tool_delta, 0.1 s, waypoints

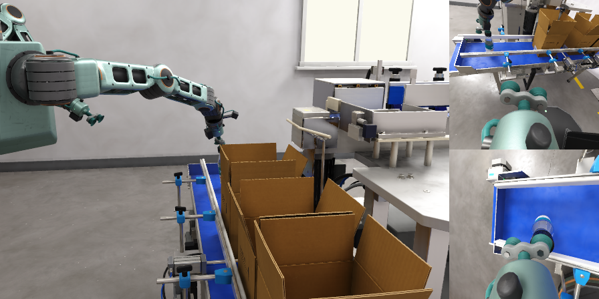R -16 388 1566, 20 89 40, 45 28 -85, 0. L -453 254 1385, 81 55 -17, -25 7 -97, 40. Camera 578, 0 25 97, 100 0 0

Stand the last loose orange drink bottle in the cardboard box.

R501499500502501500500 L500500500
